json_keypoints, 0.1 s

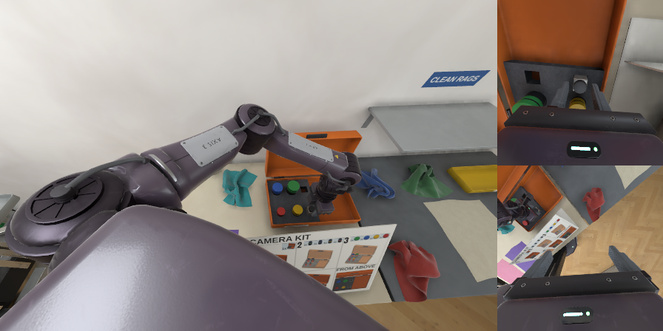R 379 -345 537, 0 0 -100, 0 -100 0, 110. L 475 -55 70, 0 0 -100, -82 -57 0, 43. Base. Head 32 54. Camera 118 36 733, 49 31 -81, 52 -85 0
{"right": {"points": [379.7, -344.9, 656.5, 379.4, -279.7, 536.7, 379.4, -409.7, 536.4]}, "left": {"points": [474.7, -54.6, 189.9, 449.2, -73.1, 70.0, 500.3, -37.2, 69.9]}, "base": [0.0, 0.0, 0.000], "head": [0.550, 0.949]}

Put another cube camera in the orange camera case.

{"right": {"points": [379.4, -345.1, 656.7, 379.3, -279.9, 536.7, 379.2, -409.9, 536.6]}, "left": {"points": [474.0, -54.6, 206.1, 448.4, -73.0, 86.2, 499.6, -37.0, 86.1]}, "base": [0.2, 0.0, 0.000], "head": [0.548, 0.948]}
